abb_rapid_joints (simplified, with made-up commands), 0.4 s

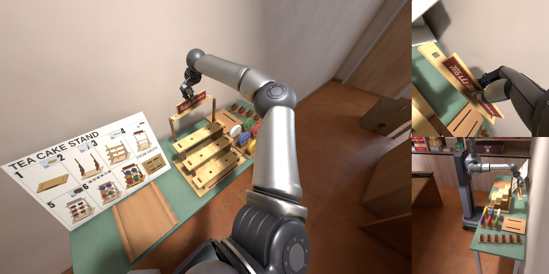R joints 133 49 45 66 -69 -64 -3, 590 -354 261, -15 -17 -97, 97 14 -17, 2, tips 12 32 105, 20 46 106, 5 47 105, -9 36 48. Torso joints 738. Base. Head -39 47. Camera 113 -53 611, 53 -43 -73, -63 -77 0
MoveAbsJ [132.5,49.3,45.1,66.4,-69.0,-64.4,-3.5], v10, fine, tool0;
g_MoveTo 1.9;
Set_thumb [12.2,32.0,104.6];
Set_index [20.1,46.1,105.6];
Set_middle [5.3,47.0,105.2];
Set_ring [-8.8,35.7,47.6];
Set_torso [738.2];
Set_base [0.0,0.0,0.0];
Set_head [-39.4,46.6];

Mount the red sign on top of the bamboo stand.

MoveAbsJ [149.0,51.4,43.6,77.8,-72.9,-72.8,10.8], v300, fine, tool0;
g_MoveTo 0.0;
Set_thumb [13.7,42.2,100.9];
Set_index [18.9,40.4,103.4];
Set_middle [5.0,42.5,103.1];
Set_ring [-8.8,35.8,47.5];
Set_base [-0.1,0.0,0.0];
